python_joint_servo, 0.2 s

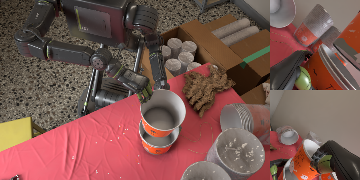R joints 97 -9 -88 84 -103 32 -156, 361 323 310, 6 40 -91, 14 90 41, 0, tips 16 41 124, 20 54 126, 5 52 124, -12 51 122, -28 51 109. L joints -34 0 27 115 55 0 46, 356 409 68, 97 -23 -11, -23 -97 1, 96, tips 15 24 116, 21 -117 117, 4 -116 120, -13 -116 116, -28 -112 97. Torso joints 378. Camera 902 441 1154, -54 -16 -83, -30 95 1
right.servo_j([1.700, -0.165, -1.539, 1.464, -1.799, 0.565, -2.730])
right.gripper.move(0.000)
right.move_thumb(0.016, 0.041, 0.124)
right.move_index(0.020, 0.054, 0.126)
right.move_middle(0.005, 0.052, 0.124)
right.move_ring(-0.012, 0.051, 0.122)
right.move_little(-0.028, 0.051, 0.109)
left.servo_j([-0.588, 0.000, 0.463, 2.014, 0.959, 0.000, 0.806])
left.gripper.move(0.096)
left.move_thumb(0.015, 0.024, 0.116)
left.move_index(0.021, -0.117, 0.117)
left.move_middle(0.004, -0.116, 0.120)
left.move_ring(-0.013, -0.116, 0.116)
left.move_little(-0.028, -0.112, 0.097)
torso.move(0.378)

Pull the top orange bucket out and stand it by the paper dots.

right.servo_j([1.689, -0.106, -1.550, 1.507, -1.922, 0.557, -2.599])
right.move_thumb(0.015, 0.058, 0.117)
right.move_index(0.020, 0.042, 0.121)
right.move_middle(0.004, 0.050, 0.123)
right.move_ring(-0.012, 0.048, 0.120)
left.servo_j([-0.587, -0.001, 0.463, 2.015, 0.958, -0.001, 0.806])
left.move_ring(-0.012, -0.115, 0.116)
left.move_little(-0.028, -0.113, 0.096)
